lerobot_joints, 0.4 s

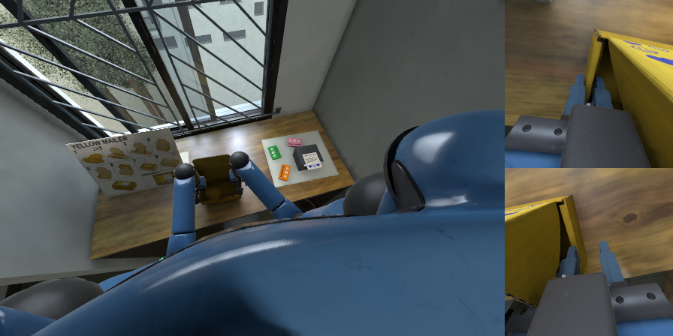R joints -24 0 103 0 -103 32, 401 -67 73, 0 1 -100, -13 -99 -1, 32. L joints -13 1 98 0 -98 5, 432 137 47, 1 0 -100, -13 -99 0, 15. Torso joints 709. Base. Camera 88 -19 865, 43 -14 -89, -31 -95 0
{"right_j1.pos": -24.4, "right_j2.pos": -0.3, "right_j3.pos": 103.3, "right_j4.pos": 0.4, "right_j5.pos": -102.7, "right_j6.pos": 31.7, "right_grip.pos": 34, "left_j1.pos": -12.7, "left_j2.pos": 0.5, "left_j3.pos": 97.7, "left_j4.pos": -0.3, "left_j5.pos": -97.7, "left_j6.pos": 5.1, "left_grip.pos": 16, "t1.pos": 709.3, "forward.pos": 0.0, "left.pos": 0.0, "turn_left.pos": 0.0}

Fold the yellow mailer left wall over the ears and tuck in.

{"right_j1.pos": -24.6, "right_j2.pos": -0.1, "right_j3.pos": 102.2, "right_j4.pos": 0.0, "right_j5.pos": -101.8, "right_j6.pos": 32.1, "right_grip.pos": 34, "left_j1.pos": -11.4, "left_j2.pos": 0.9, "left_j3.pos": 97.3, "left_j4.pos": 1.9, "left_j5.pos": -98.1, "left_j6.pos": 4.1, "left_grip.pos": 22, "t1.pos": 708.8, "forward.pos": -0.1, "left.pos": -0.1, "turn_left.pos": 0.0}
